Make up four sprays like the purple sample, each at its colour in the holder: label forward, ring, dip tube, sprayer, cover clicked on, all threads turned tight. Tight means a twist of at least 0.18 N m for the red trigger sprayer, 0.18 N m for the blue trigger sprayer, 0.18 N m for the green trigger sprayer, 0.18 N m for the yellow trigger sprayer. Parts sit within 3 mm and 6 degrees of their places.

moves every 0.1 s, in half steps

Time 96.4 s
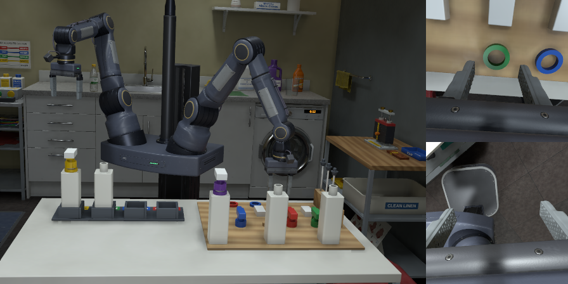C513 R364577737500600500409500541110e382508812 L569650691500600500401500490057e534523707

hold
L500522502
L502544502
L502546500
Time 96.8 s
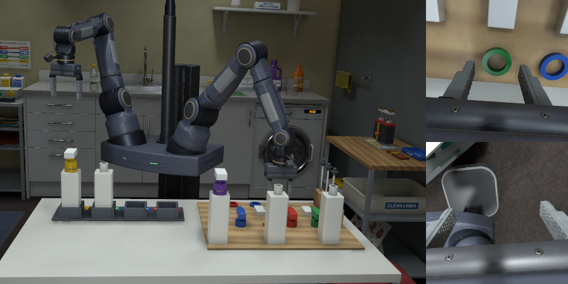C513 R364577737500600500409500541110e382508812 L569656691500600500401500490057e537526705

L500534500
L498522502
L500512502
hold
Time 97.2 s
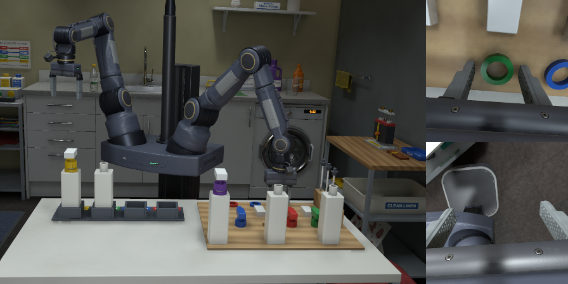C513 R364577737500600500409500541110e382508812 L569661691500600500401500490057e540530702

hold
L500500502500502498476
hold
L498498502500500500500
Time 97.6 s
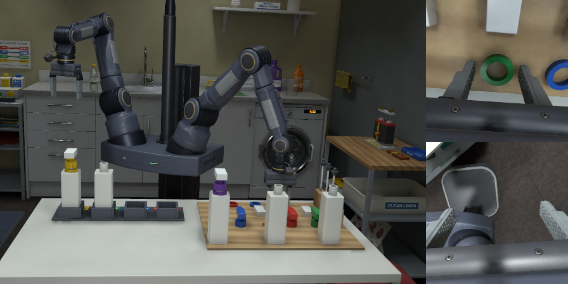C513 R364577737500600500409500541110e382508812 L569661691501600500400501490053e540530702

hold
hold
hold
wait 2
L494486499
